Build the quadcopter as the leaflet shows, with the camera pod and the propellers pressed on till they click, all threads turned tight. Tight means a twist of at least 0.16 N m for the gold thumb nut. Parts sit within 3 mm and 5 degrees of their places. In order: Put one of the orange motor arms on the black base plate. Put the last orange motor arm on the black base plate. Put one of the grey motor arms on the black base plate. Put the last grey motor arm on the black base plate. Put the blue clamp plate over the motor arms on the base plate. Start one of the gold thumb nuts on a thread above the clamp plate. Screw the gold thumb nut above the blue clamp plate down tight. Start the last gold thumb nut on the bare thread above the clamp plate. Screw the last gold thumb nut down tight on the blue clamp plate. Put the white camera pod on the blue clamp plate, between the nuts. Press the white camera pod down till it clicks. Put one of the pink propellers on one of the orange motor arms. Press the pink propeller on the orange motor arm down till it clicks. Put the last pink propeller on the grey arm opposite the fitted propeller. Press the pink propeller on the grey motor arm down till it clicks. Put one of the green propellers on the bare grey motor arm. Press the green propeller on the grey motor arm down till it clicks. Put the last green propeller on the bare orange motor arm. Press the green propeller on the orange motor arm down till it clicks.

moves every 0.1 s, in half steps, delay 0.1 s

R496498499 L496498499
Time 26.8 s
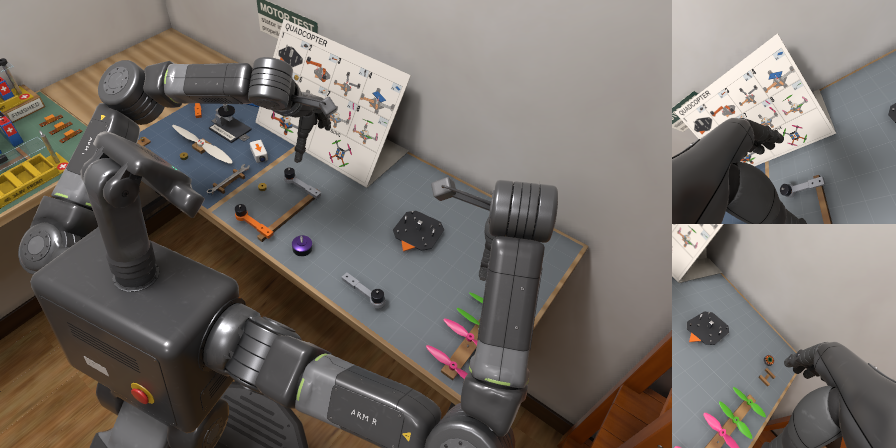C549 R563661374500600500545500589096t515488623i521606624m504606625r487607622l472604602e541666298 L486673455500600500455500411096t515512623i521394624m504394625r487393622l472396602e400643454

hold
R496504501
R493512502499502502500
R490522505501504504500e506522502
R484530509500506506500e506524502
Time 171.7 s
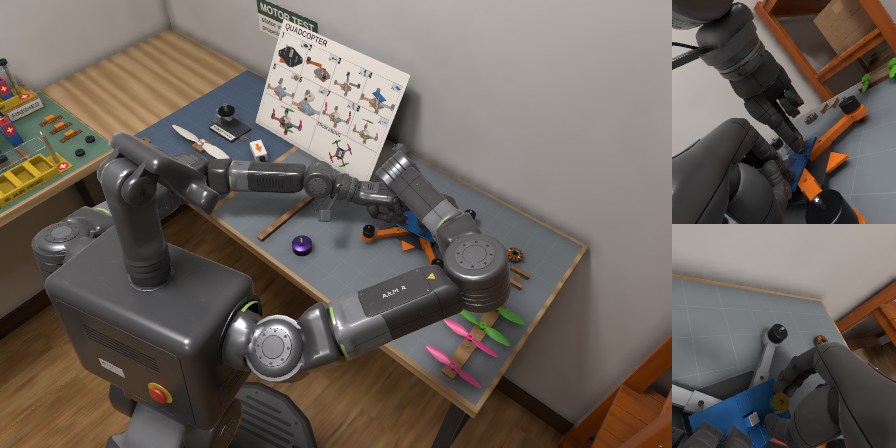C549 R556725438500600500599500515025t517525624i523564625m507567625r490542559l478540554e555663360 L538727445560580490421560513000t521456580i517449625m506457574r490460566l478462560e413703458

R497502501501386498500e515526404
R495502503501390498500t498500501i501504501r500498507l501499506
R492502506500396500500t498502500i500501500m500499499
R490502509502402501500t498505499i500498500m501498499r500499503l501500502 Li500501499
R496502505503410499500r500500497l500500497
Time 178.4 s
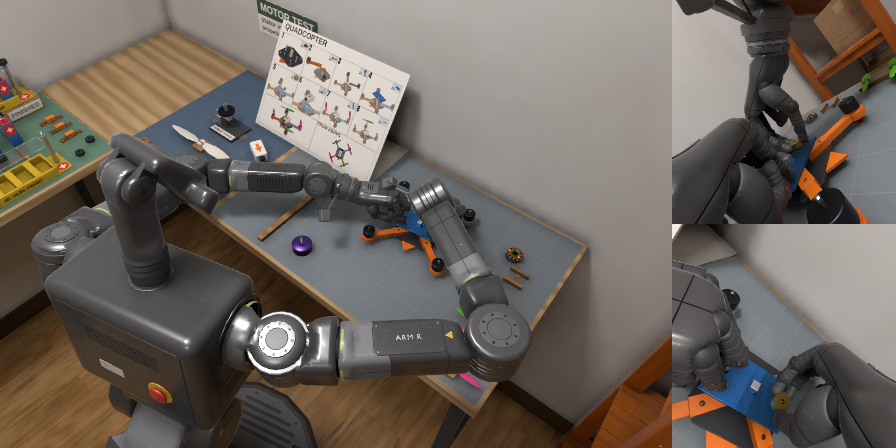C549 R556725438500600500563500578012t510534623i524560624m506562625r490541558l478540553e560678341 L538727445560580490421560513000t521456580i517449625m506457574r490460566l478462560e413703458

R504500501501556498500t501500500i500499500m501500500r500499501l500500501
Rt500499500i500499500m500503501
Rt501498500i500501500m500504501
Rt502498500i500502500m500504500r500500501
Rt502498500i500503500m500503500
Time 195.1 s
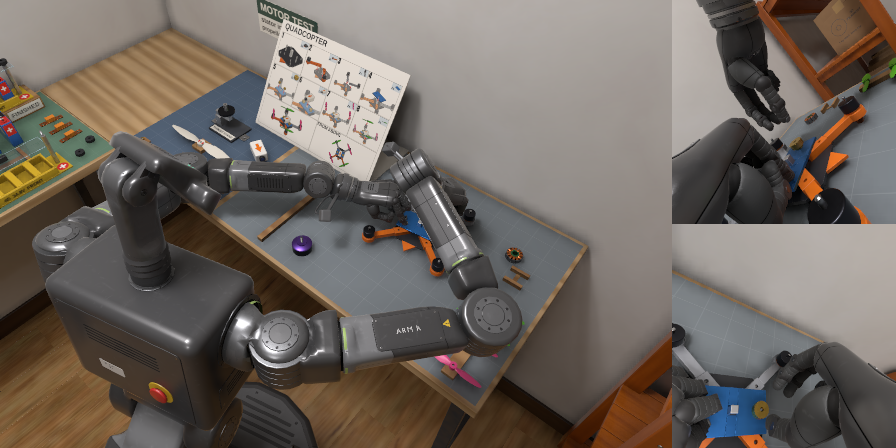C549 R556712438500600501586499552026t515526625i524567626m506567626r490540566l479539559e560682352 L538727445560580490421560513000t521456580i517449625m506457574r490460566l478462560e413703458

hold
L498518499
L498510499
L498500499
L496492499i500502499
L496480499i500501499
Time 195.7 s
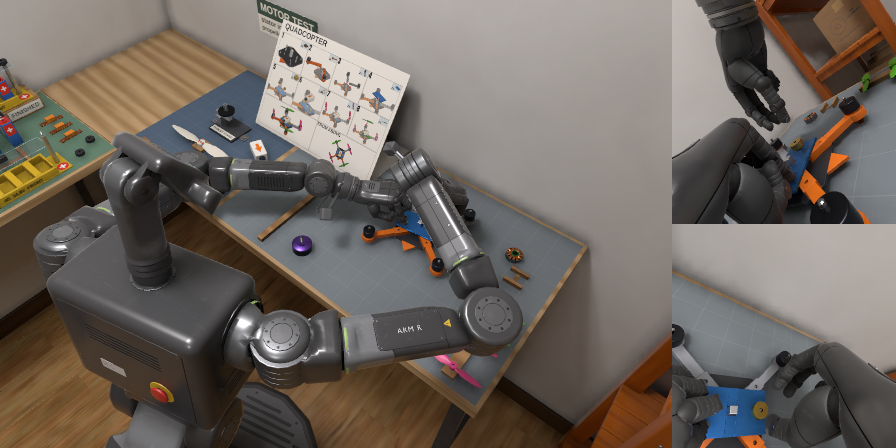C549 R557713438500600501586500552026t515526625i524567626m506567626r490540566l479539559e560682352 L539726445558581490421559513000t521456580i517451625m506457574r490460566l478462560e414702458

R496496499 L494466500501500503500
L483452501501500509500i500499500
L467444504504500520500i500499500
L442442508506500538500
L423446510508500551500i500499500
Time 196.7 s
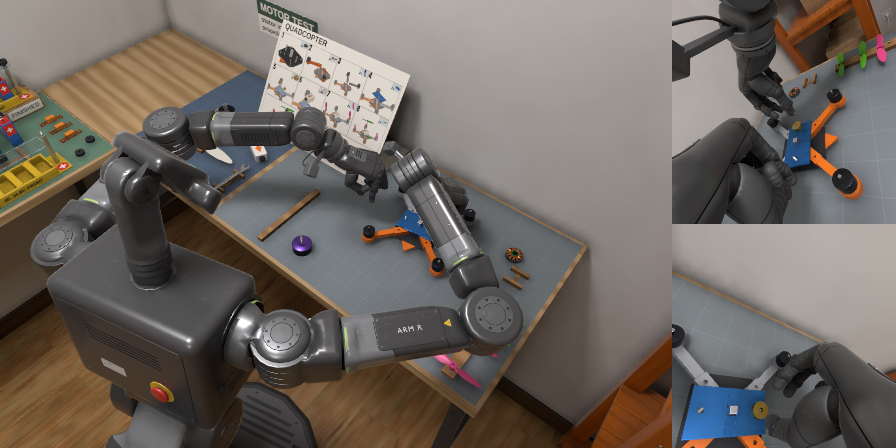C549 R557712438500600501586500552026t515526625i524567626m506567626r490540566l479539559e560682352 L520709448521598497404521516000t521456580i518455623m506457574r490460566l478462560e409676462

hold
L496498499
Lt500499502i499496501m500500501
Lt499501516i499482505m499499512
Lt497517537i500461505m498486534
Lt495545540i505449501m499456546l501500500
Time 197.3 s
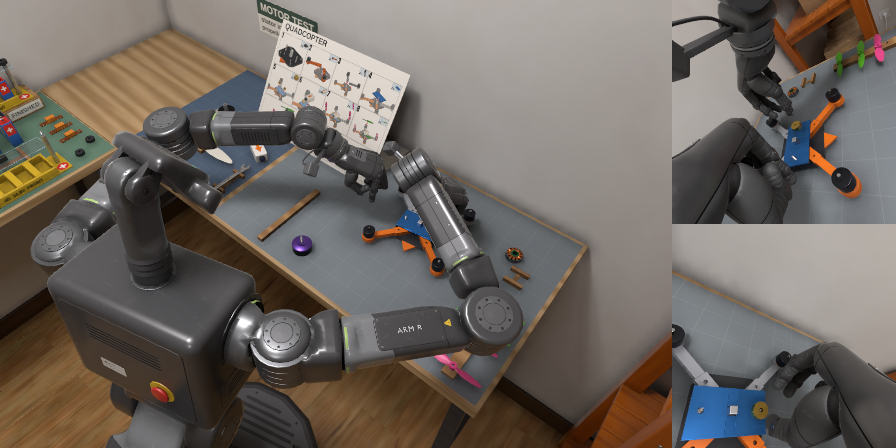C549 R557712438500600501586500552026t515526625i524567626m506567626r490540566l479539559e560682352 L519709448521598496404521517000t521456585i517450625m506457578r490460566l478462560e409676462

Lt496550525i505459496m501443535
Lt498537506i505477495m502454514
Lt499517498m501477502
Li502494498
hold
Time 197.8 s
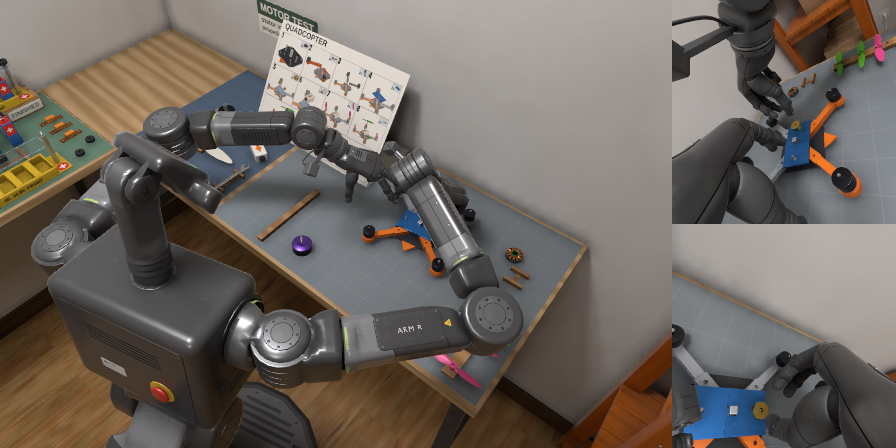C549 R557712439500600501586500552026t515526625i524567626m506567626r490540566l479539559e560682352 L520710448521598496404521517096t515511624i523399626m506395626r490460566l478462560e409676462

hold
R501482498500486500500 L471498511499492502500t500495501i500504500m500505499e474486508
R505466497500468500500 L440496526501482503500t500489501i500510500m500511499
R508448496500452500500 L410490541501474504500t500488501m500511500
R508440494500442500500e503480461 L391490548501470504500t500488500i501505498m500512500
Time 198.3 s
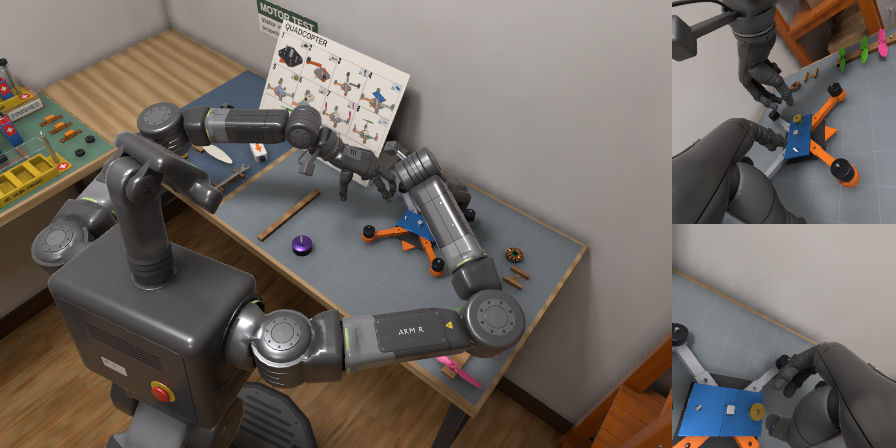C549 R557710438500600500580500560026t515526625i524567626m506567626r490540566l479539559e560681350 L515709451520598498403520511089t515506624i523403627m506400625r490460566l478462560e404673464

R510436495500438500500e502484469 L382492555500466506500t500489500i500507499m500512500
R512438496500440500500e501488477 L380492557500466506500t500488500i500512500m500512500e392474508
R509452497500450500500 L382492555498466506500t500488500i500513500m501512500e394478500
R508464496501464498500 L382490555498466506500t500490500i500512500m501512500e396486495
R501480496501480498500 L380492557497466508500t500491500i500505500m500505500e398490489
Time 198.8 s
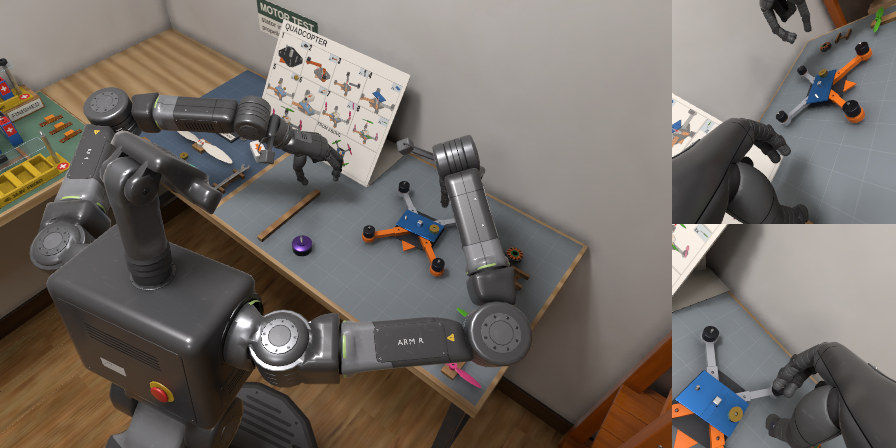C549 R560696438499600500543500590026t515526625i524567626m506567626r490540566l479539559e560677343 L486708465516599503403516483053t515487625i524419625m506419625r490460566l478462560e377667467

L380494555497466508500t500498500i500505500m500505500e402494484
L380494557498466506500t500497500i500504500e404498478
L382500555498466506500i500501500m500502500e405506474
L382502557498466506500t500493499i500503500m500503499r500500498l501499498e411508470
L382506555497466508500t500499500i500501500m500501500r501500500l501499500e418512468
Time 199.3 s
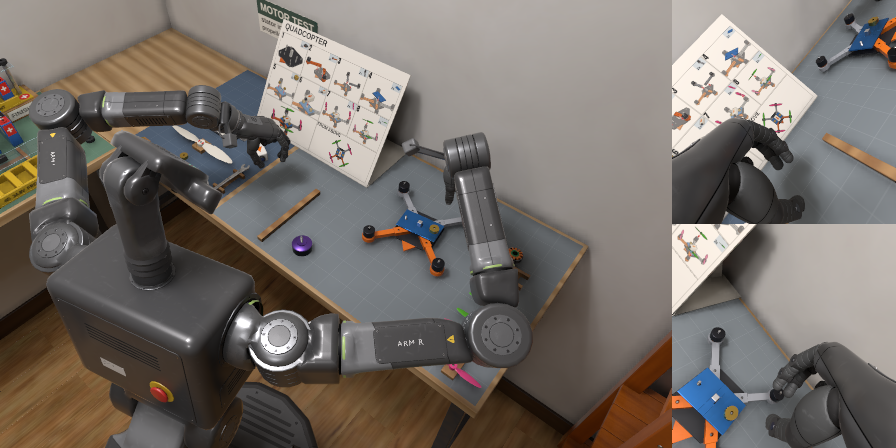C549 R561694437500600500534500594026t515526625i524567626m506567626r490540566l479539559e560677343 L456707479510599505412511455036t515479625i524428625m507428625r490460566l478462560e351666463

L382510555496466507500e421514465
L382512557496466505500t500502500r500500501l500500501e430518464
L382512557496466505500e429516459
L382510557496466505500
L380512557496466505500
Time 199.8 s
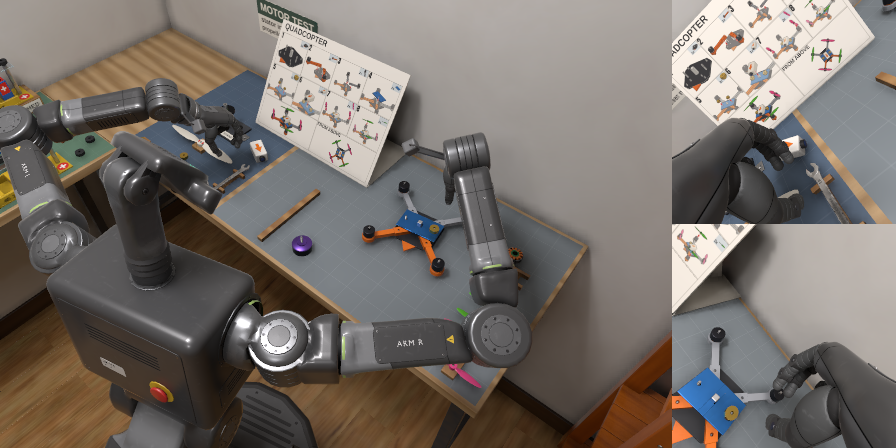C549 R561694437500600500535500594026t515526625i524567626m506567626r490540566l479539559e560677343 L427710494504600504428506430034t515478624i524429625m507429625r490460566l479461560e331670453

L382518557496466505500
L389522553497466503500
L399530548497470503500
L428542533497480503500
L461544516499490502500
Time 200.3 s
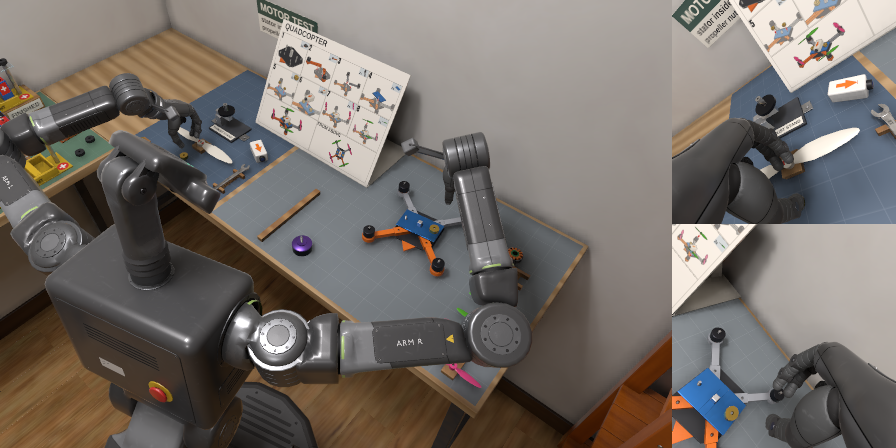C549 R560694437500600500535500594026t515526625i524567626m506567626r490540566l479539559e560677343 L399715507501600501451501413034t515478624i524429625m507429625r490460566l479461560e319675444

L485530506
L498510499500498500500
hold
hold
hold
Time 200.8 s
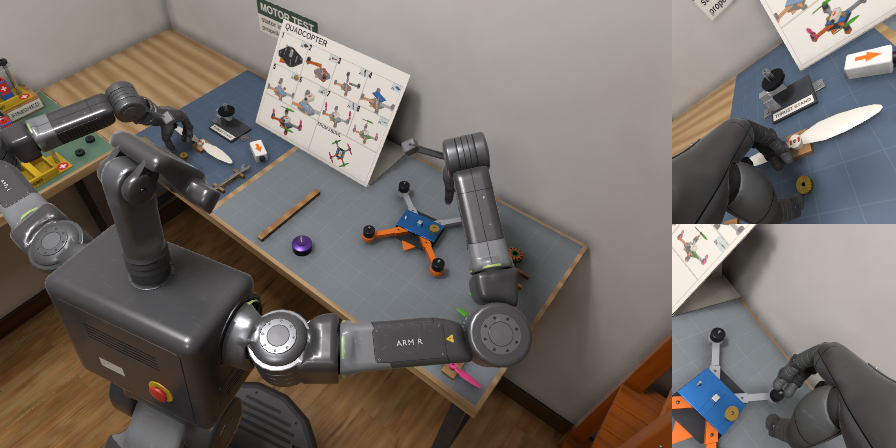C549 R560694437500600500535500594026t515526625i524567626m506567626r490540566l479539559e560677343 L393721510500600500456500410034t515478624i524429625m507429625r490460566l479461560e318677443

hold
hold
R499498496 L501498498
hold
L501498498
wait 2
L499518497
L499538496e498502499
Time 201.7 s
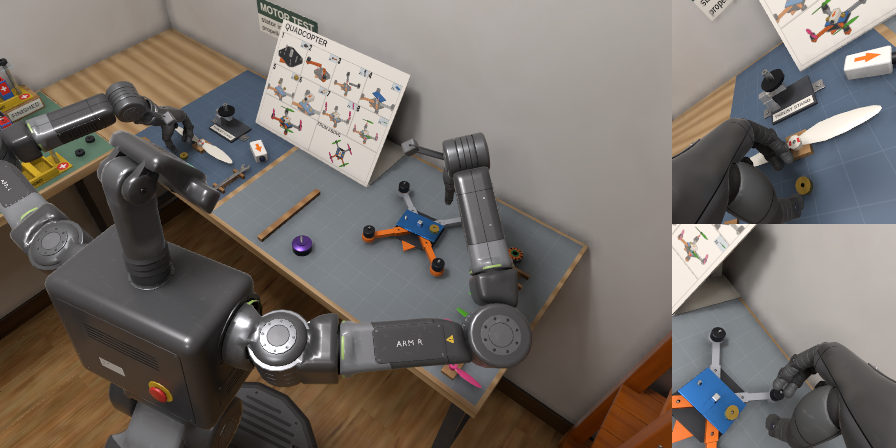C549 R560694437500600500535500594026t515526625i524567626m506567626r490540566l479539559e560677342 L394721510500600500455500410034t515478624i524429625m507429625r490460566l479461560e318677443

L497548495
L499542497502500501500
L499526497
hold
hold
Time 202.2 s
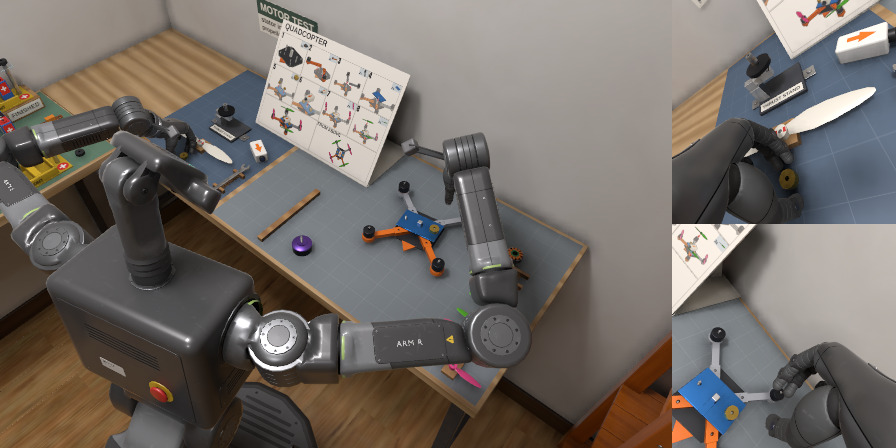C549 R560694437500600500535500594026t515526625i524567626m506567626r490540566l479539559e560677343 L394731509500600500455500410034t515478624i524429625m507429625r490460566l479461560e317679443

Lt500497500i500503500m500503500
Lt500495500i500505500m500505500
Li500505500m500505500
Lt500496500i500505500m500505500
Lt500496500i500504500
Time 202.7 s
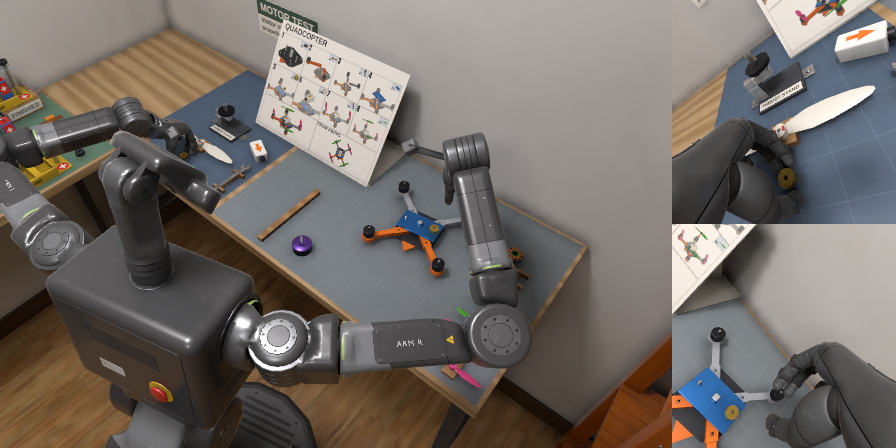C549 R560694437500600500535500594026t515526625i524567626m506567626r490540566l479539559e560677343 L394731509500600500455500410025t515474624i524433625m507433625r490460566l479461560e317679443

Lt500499500i500501500m500501500
Lt500492498i500504499m500505498r500500499l500500499
Lt500499500i500501500m500501500r500499500l501500500
Lt500495499i500503499m500503499r500500499l500500499
Lt501488497i499506498m499506498r500500497l500500498
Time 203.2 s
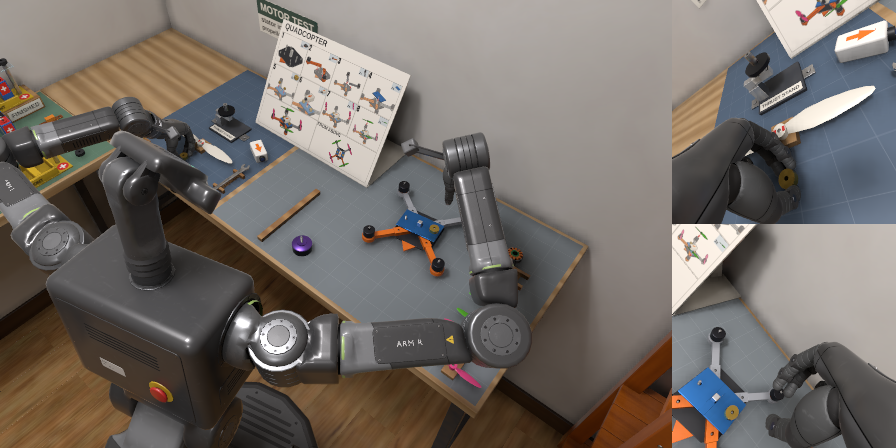C549 R560694437500600500535500594026t515526625i524567626m506567626r490540566l479539559e560677343 L394731509500600500455500410017t515469624i524438625m507437625r490460566l479461559e317679443

Lt501484495i499508498m499508497
L498492499t501487496i499506498m500506497r500500497l501499497
L498486499t500494498i499504499m500504499r500500497
L498478499t500496499i499502499m500503499l501499498
L501476498t499497500m500502500r500500497l500500498
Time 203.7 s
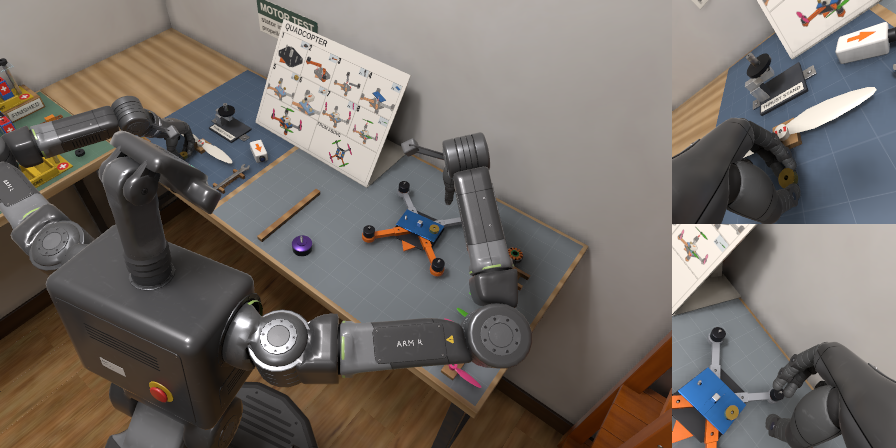C549 R560694437500600500535500594026t515526625i524567626m506567626r490540566l479539559e560677343 L393730509500600500455500410014t516468624i524439625m506438625r490460561l479460556e317678443

L501468498i500502500l500500498
L501462498t500497499i500501500r500499498
L499458497t500497499m500501499
L499464497r499499501
L499478497t500498500i500501500l500500501
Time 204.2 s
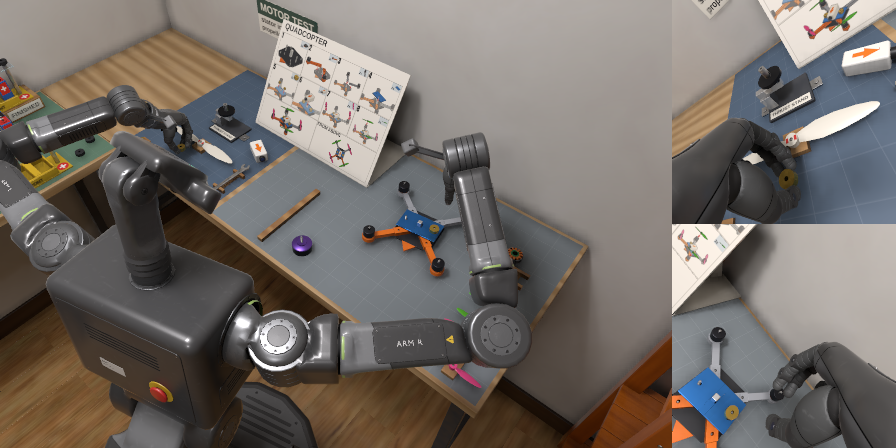C549 R560694437500600500535500594026t515526625i524567626m506567626r490540566l479539559e560677343 L394722509500600500456500410016t515469624i524438625m506438625r490459559l479460553e317677443

L500490500t500499500m500501500r500500502l500500502
Lr500500502
Lt500499500i499500500r500500502l501501502
Lr500500502
R485496495500498500500 L499482497
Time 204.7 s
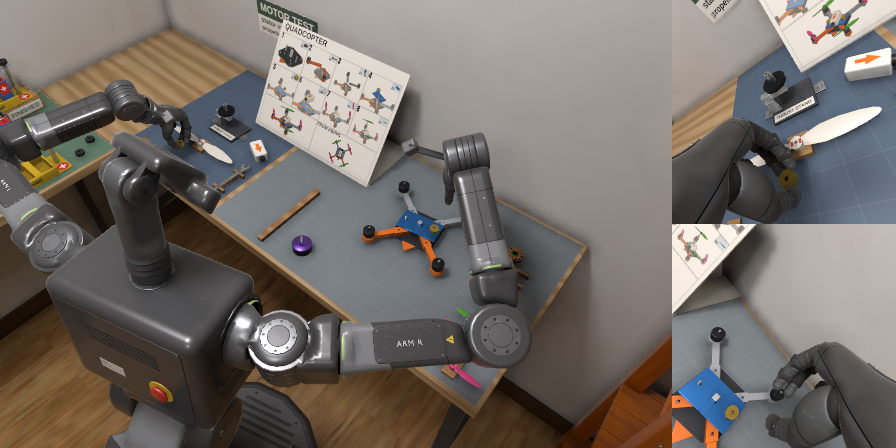C549 R560694437500600500535500594026t515526625i524567626m506567626r490540566l479539559e560677343 L394720509500600500455500410017t515470624i524438625m506438625r490459561l479460556e318677443

R458496486500496500500 L499454497t500499500r500500502l500500501
R439496480500494500500 L501420498l500500501
R436498478500494500500 L499396497i501500500e511470510
R455498485 L501396498t500499499e516464508
R478498490500498500500 L499414497m501500500l500500501
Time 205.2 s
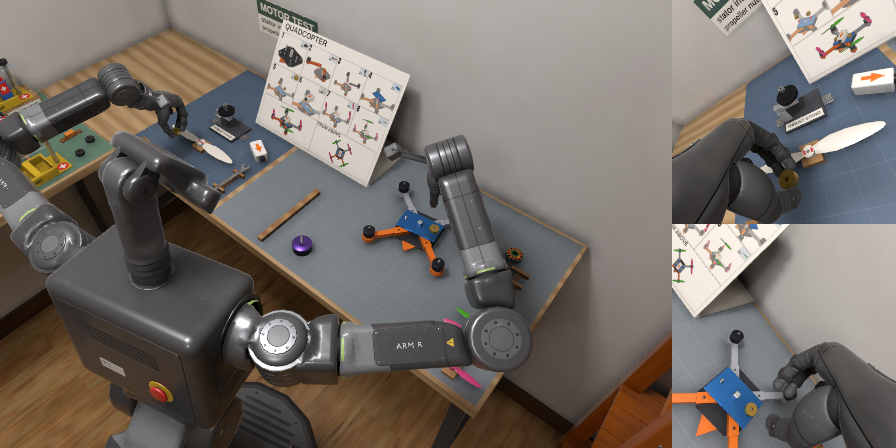C549 R551693434500600500531500595026t515526625i524567626m506567626r490540566l479539559e560677341 L394707509500600500456500410017t515470625i523438625m506438625r490459564l479461557e319674444

L501446498
L501474498
Lt500498500m499501500
Lt500497499i499501499l501500499
Lm500502499r500500499
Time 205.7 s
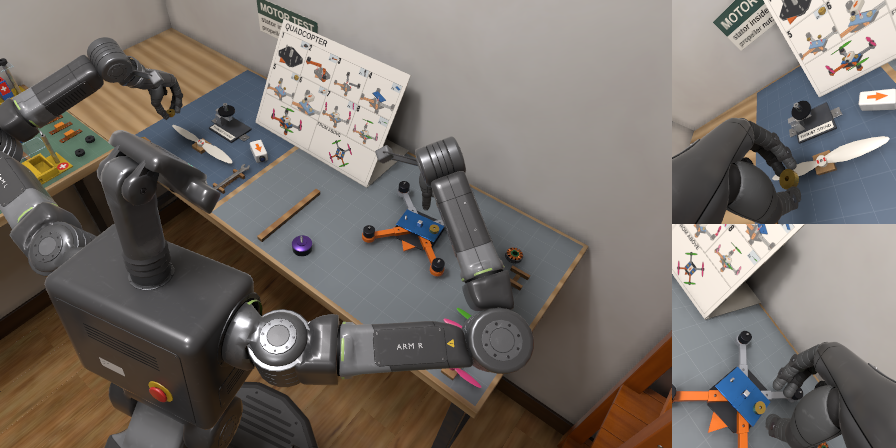C549 R548694433500600500531500595026t515526625i524567626m506567626r490540566l479539559e560677341 L394694509500600500455500410017t515470624i524438625m507437625r490459564l478461558e321669445

R499498497 Lt500498500m500502499 B500500499
Lt500496500i500503500m500503499r500500498l500500499 B500496492
Lt501491498i500504499m500504498r500500497l500500498 B499489480
L503496497t501490497i500505499m500504498l500500498 B499482466
Lt501493498i500503499m500504499r500500497l501499498 B498476453
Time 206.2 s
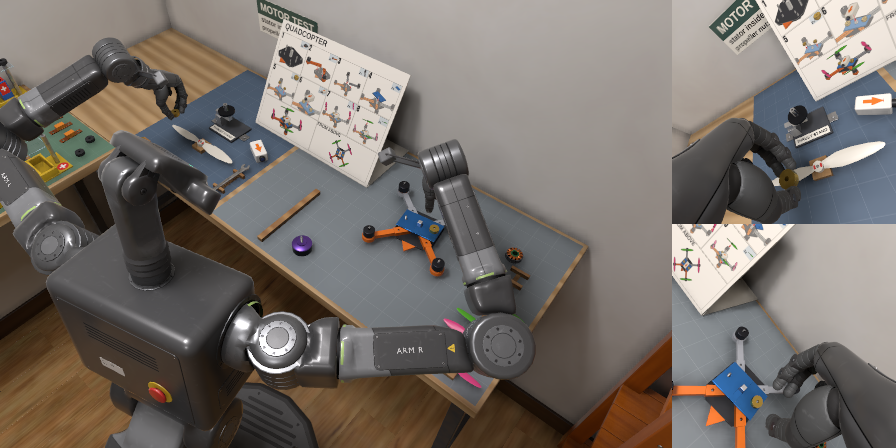C549 R551693429501600499533500594026t515526625i524567626m506567626r490540566l479539559e562677336 L399695510500600500453500412015t515469624i524439625m506438625r490459562l479461556e325669446

Lt500495499i499502500m500503500l501499498 B497470442
Lt500497500i499502500r500499498l500499498 B497466435
Lt500498500m500502499r500499500l500499500 B497464430
Li500501499r500500501l500500501 B496463428
Lt500498499i500501500m500501499r500500502l500501502 B496463429
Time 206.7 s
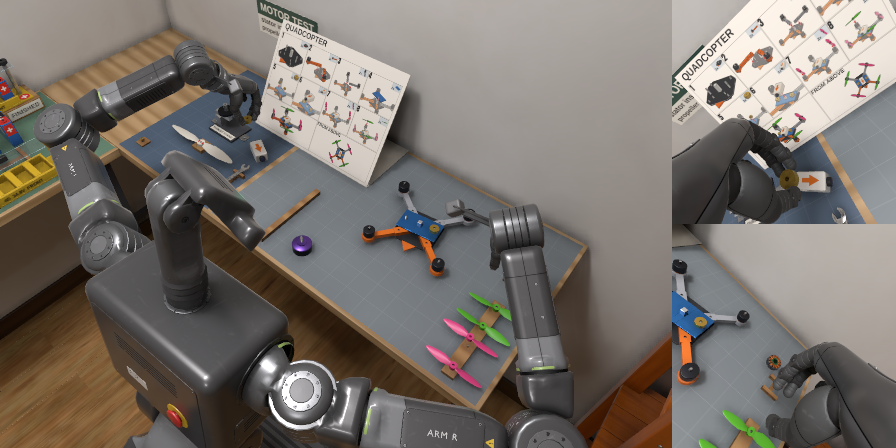C549 R580694389500600500553500585026t515526625i524567626m506567626r490540566l479539559e569677296 L450694501500600500435500424016t515470625i524439626m506439626r490459559l479459553e363669457

Lr500501503l500501502 B496466433
Li500501500l500501502 B497470441
Lr500500502 B498474450
Lt500498500m500501500l501500501 B499481463
Lr500500501l501500501 B499488477
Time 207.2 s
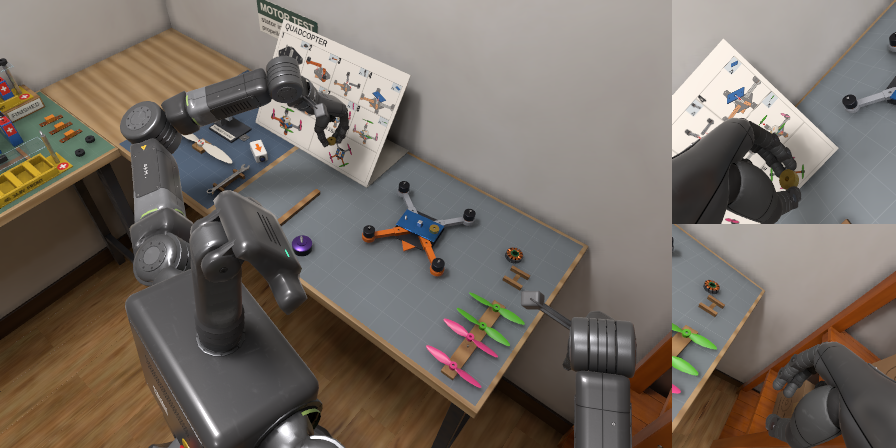C549 R599694340500600500572500569026t515526625i524567626m506567626r490540566l479539559e566677253 L499694480500600500418500442016t515470624i524439626m506438625r490459562l478461556e404669458

B500496491
Lr500500501l500500501
R497496503500500500500
hold
hold
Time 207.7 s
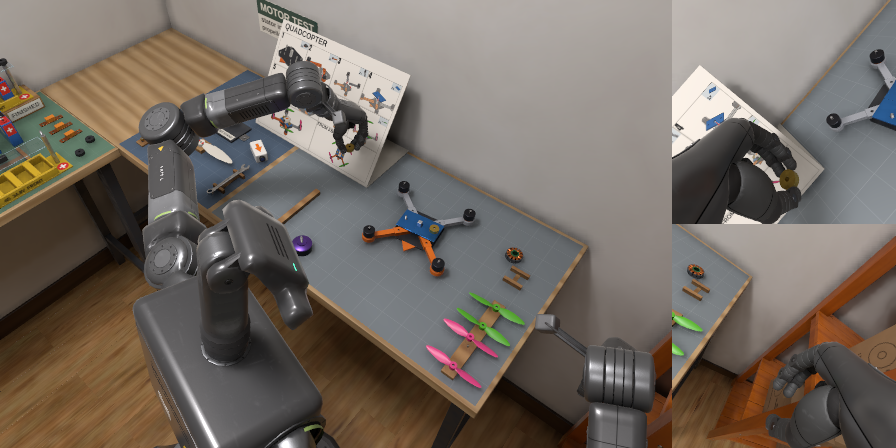C549 R601693332500600500575500567026t515526625i524567626m506567626r490540566l479539559e565677246 L507695476500600500416500445017t515470625i524439626m506438626r490459564l479461558e411669457

hold
hold
hold
hold
Rt505502500i500504500m500501500
Rt528515497i501519501m500512503r500499505l500500502
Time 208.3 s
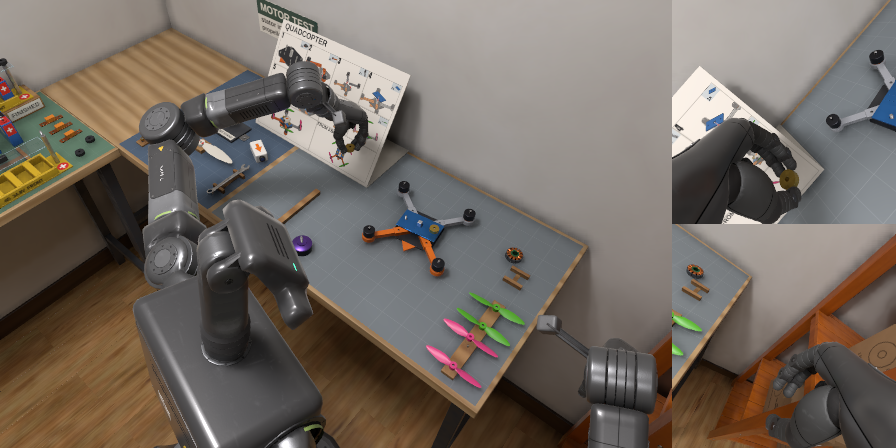C549 R601694332500600500575500566026t515526625i524567626m506567626r490540566l479539559e565677246 L507694476500600500416500446017t515470625i524439626m506438626r490459564l479461558e411669457

Rt547534485i502549492m500544502r498509535l500499513
Rt544550468i502561479m499563492r493551553l493522540
Rt519557458i501548475m498566474r493595530l481565536
Rt495546462i500526481r495587499l481577512
Rt488525480i500510490r499547482l487558485
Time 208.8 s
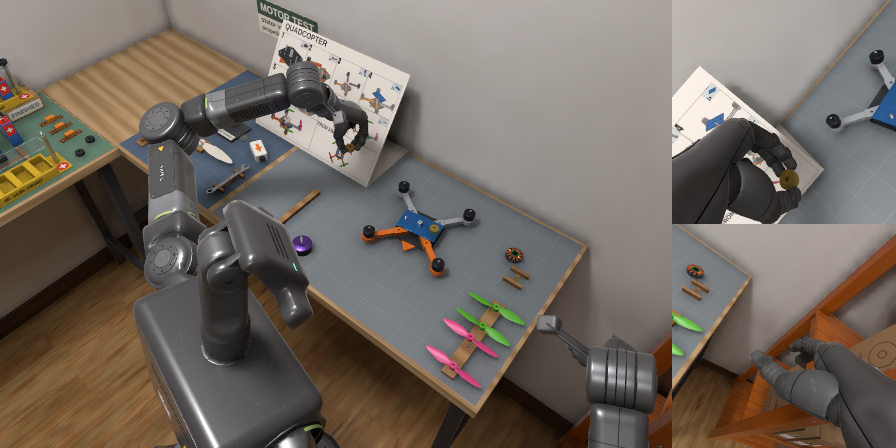C549 R601694332500600500575500566040t571578594i527631609m506633619r484591622l472563602e565677246 L507694476500600500416500446017t515470625i524439626m506438626r490459564l479461558e411669457

Rt492507496i499500500m499503497l497522486
Rt498492507i493478518m499484512r501494504
Rt493478513i490445528m499430519r502456516l503480512
Rt483465511i493421521m501401487r505414496l511439510
Rt470457501i498433506m502421458r506418458l517424480
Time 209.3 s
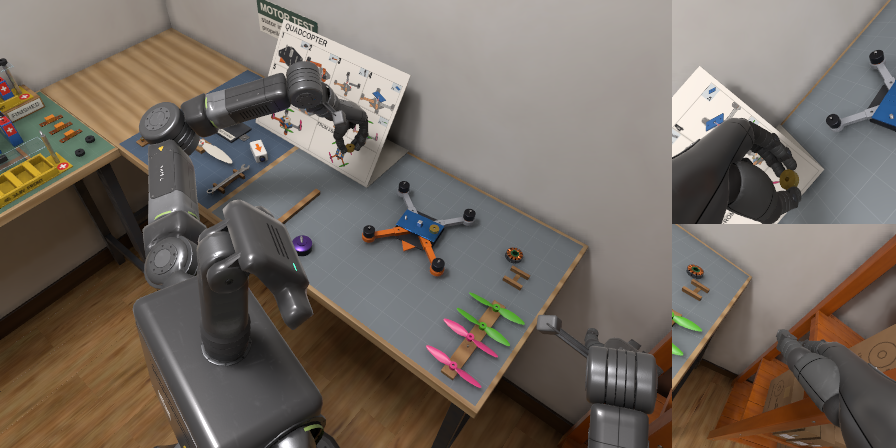C549 R601694332500600500575500566000t554587586i517602625m503601625r484606619l461606598e565677246 L507694476500600500416500446017t515470625i524439626m506438626r490459564l479461558e411669457

Rt472465494m502466457r506454447l513447458
Rl509482467
Rt491490496i500496499m501498493l503498488
Rt496498497m500500495l501500495
R492500512503494499500r500500499 L504500493500490500500
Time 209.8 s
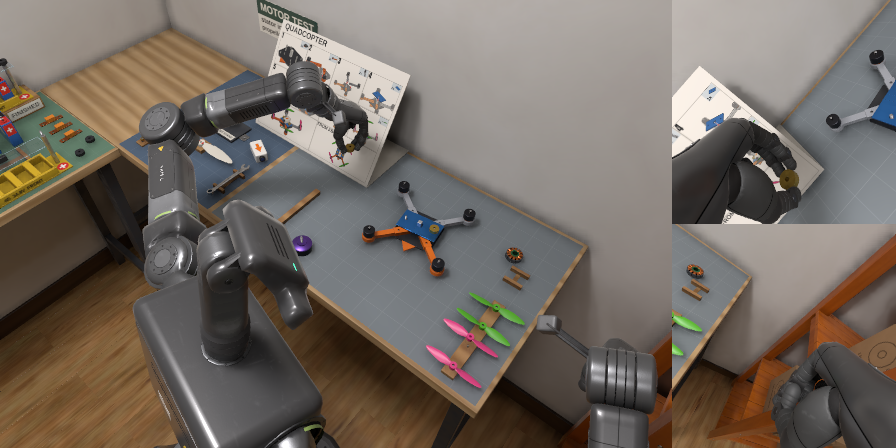C549 R601694332500600500575500566000t523545583i517550625m506544578r490540567l478538564e565677246 L507694476500600500416500446017t515470625i524439626m506438626r490459564l479461558e411669457

R481506538506484496500t499500498m500500498l500501497 L516504484500474500500
R468512569509472492500 L530510474500456500500
R458518593512462489500 L541516467500440500500
R452518606515456488500 L547518461500430500500
R447520613516454489500e523514550 L551518456500424500500e602464498
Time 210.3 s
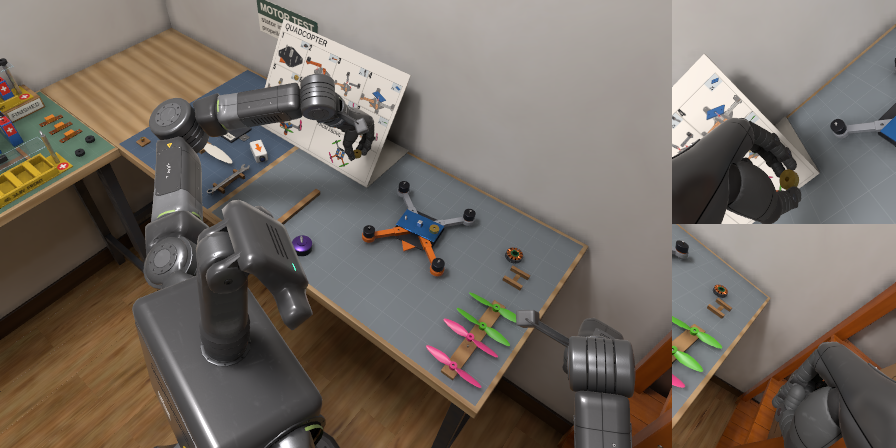C549 R596696344504600506562493578000t522545580i517548625m506543574r490540566l478539560e567678250 L512697472500600500434500425017t515470625i524439626m506438626r490459564l479461558e419667458

R449520614520454490500e522516554 L551518456500422500500e613464492
R449520614522452492500 L550516458500422500500e621472484
R450520612521452494500 L550518458500424500500e620476475
R449520614521454494500 L550518458500424500500e623468461
R451522614520454496500 L548518457500424500500e615452446
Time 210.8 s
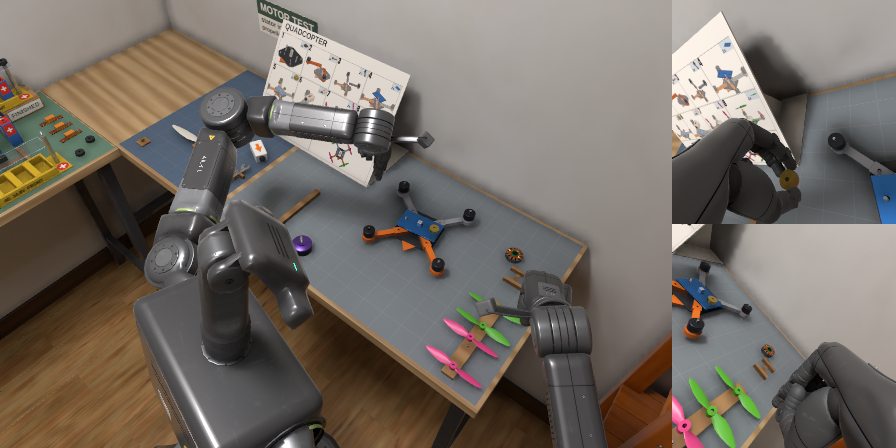C549 R584701374506597523525476594000t522545580i517548625m506543574r490540566l478539560e573683265 L525702461500600499494499400017t515470625i524439626m506438626r490459564l479461558e447659455

R451522614522452499500 L548518457502422501500e618452432
R451522614523452501500 L548524459502424501500e613466426
R453520615523454501500 L548532459501426498500e603484427
R452522617522454503500 L538542469501442498500e582508443
R452522617521454505500 L521546482501464498500e552524471
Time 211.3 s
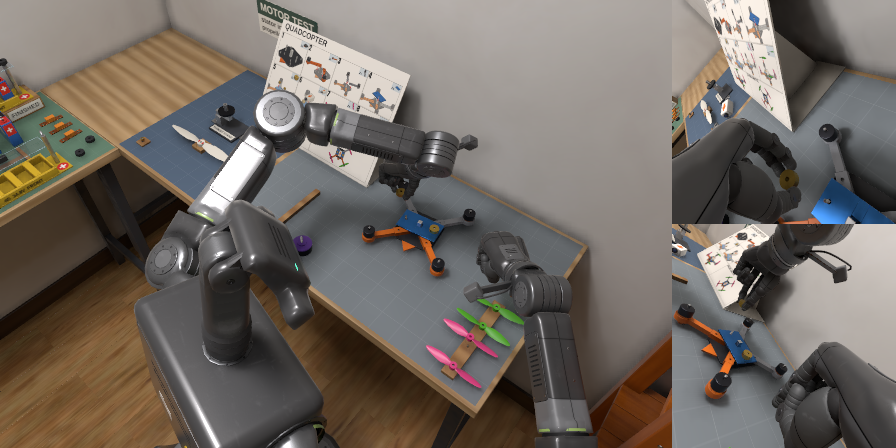C549 R572707403494591540487459590000t522545580i517548625m506543574r490540566l478539560e575693288 L538708451500600500556500417017t515470625i524439626m506438626r490459564l479461558e475650440

R453522615520454504500 L506540494e526524492
R456520612520456504500 L499518497500496500500
R459518598517462506500
R469516574513470506500
R480508546508480503500
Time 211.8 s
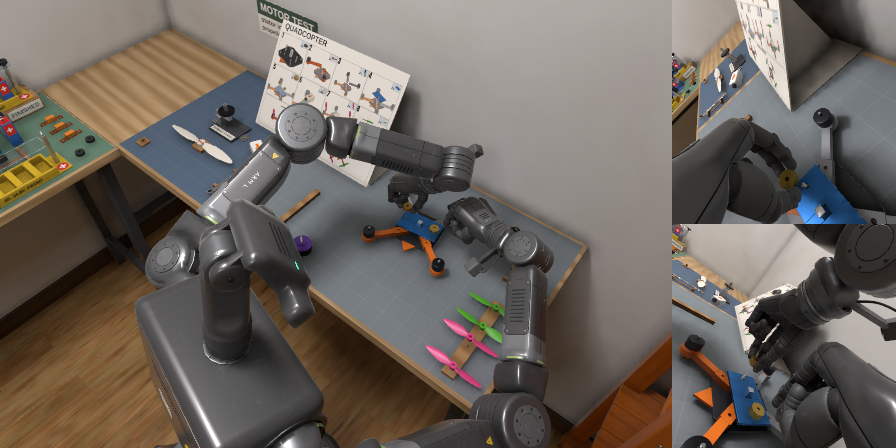C549 R559713434470583548456444570000t522545580i517548625m506543574r490540566l478539560e563703326 L541716449500600500569500428017t515470625i524439626m506438626r490459564l479461558e482654436

hold
hold
hold
hold
hold
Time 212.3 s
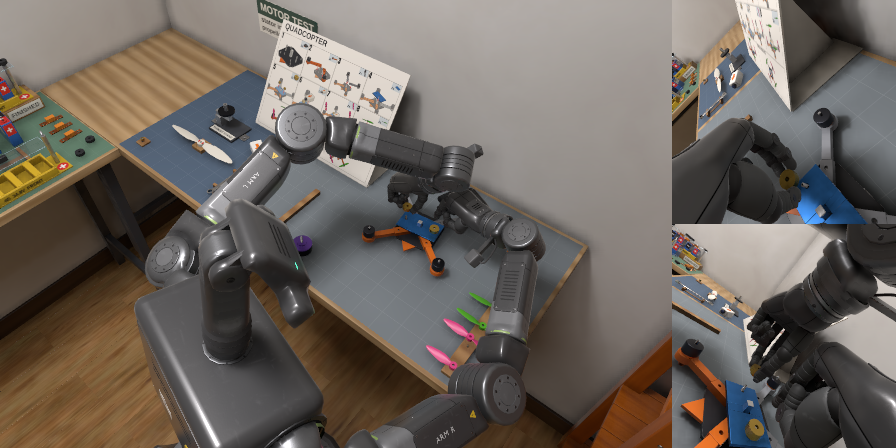C549 R557714438466581547452442566000t522545580i517548625m506543574r490540566l478539560e561703330 L541716449500600500569500427017t515470625i524439626m506438626r490459564l479461558e482654436

hold
R498514499502500501500 L500508500
R498530499 L502518501
R498540499 L502524501
R501536498 L500520500
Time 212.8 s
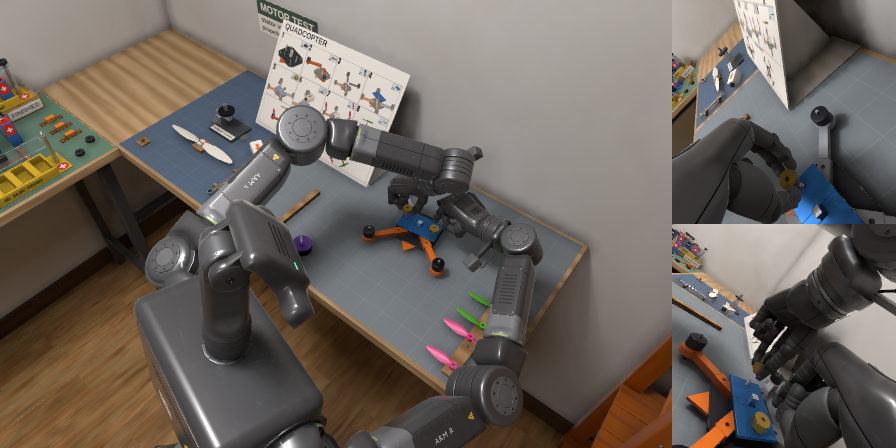C549 R557718438466581548453441566000t522545580i517548625m506543574r490540566l478539560e560705330 L541718449500600500569500427017t515470625i524439626m506438626r490459564l479461558e482655436

R499524497 L497510497
R497512497 L497502497
R497508497
R499508497
R498514499
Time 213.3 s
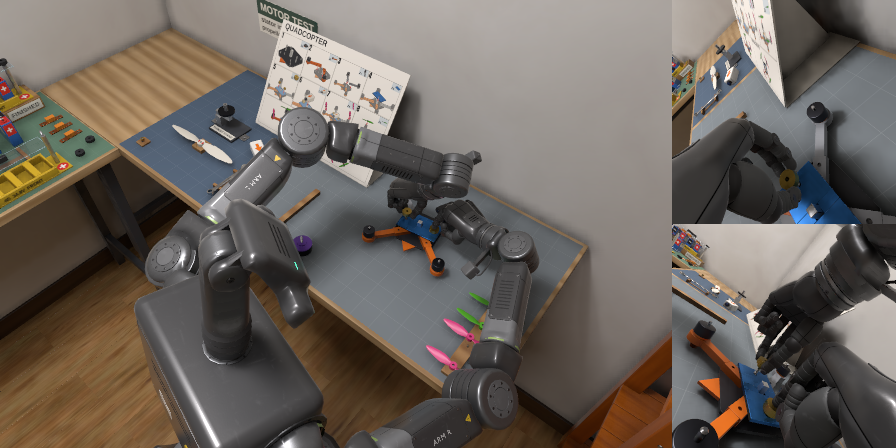C549 R558723438466581548453441565000t522545580i517548625m506543574r490540566l478539560e559708330 L541721449500600500569500427017t515470625i524439626m506438626r490459564l479461558e482656436

R498520499
R498526499
R497530501
R497530503
Ri501496499
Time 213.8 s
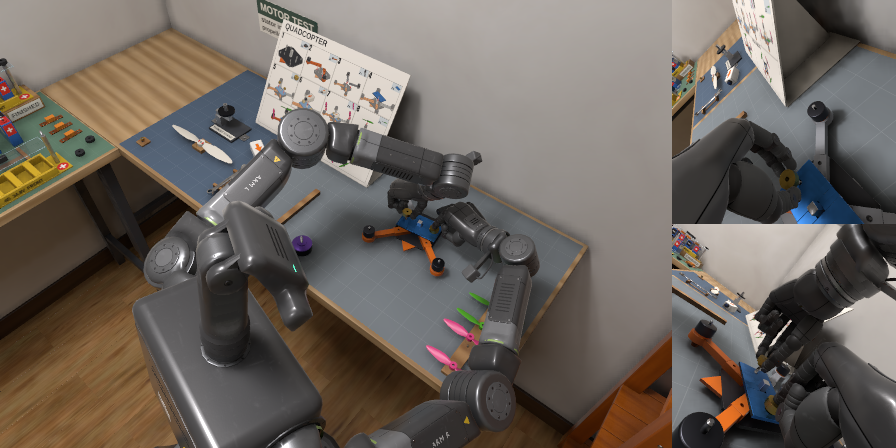C549 R558723438465580550453440565000t522545580i517551626m506543574r490540566l478539560e558708331 L541721448500600500569500427017t515470625i524439626m506438626r490459564l479461558e483657436

Ri501495498
R494528504496502499500i501494498
hold
Ri501495498
hold
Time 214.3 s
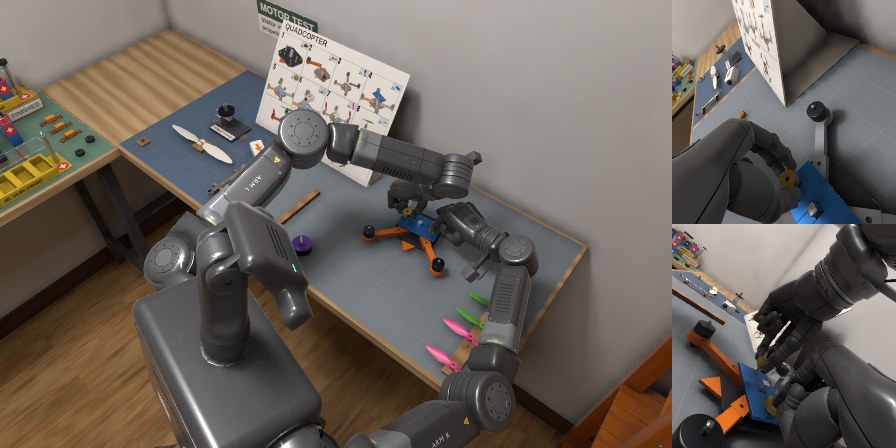C549 R558723438465579550454439565000t522545580i517549625m506543574r490540566l478539560e558709330 L541721449500600500569500427017t515470625i524439626m506438626r490459564l479461558e483657436

Rt499500500
hold
L499498502
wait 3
L497498501
hold
L497500501
L499504502
L499506502
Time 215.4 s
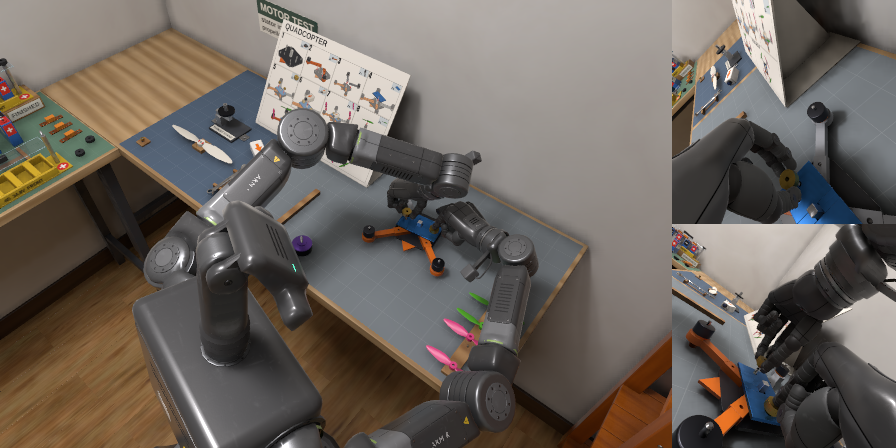C549 R558723438465579550454439565000t521544580i517548625m506543574r490540566l478539560e558709330 L541721449500600500569500427017t515470625i524439626m506438626r490459564l479461558e483657436

Ri500496498 L499506502
L500506500
L500508500
R497530501 L500508500
L499506502
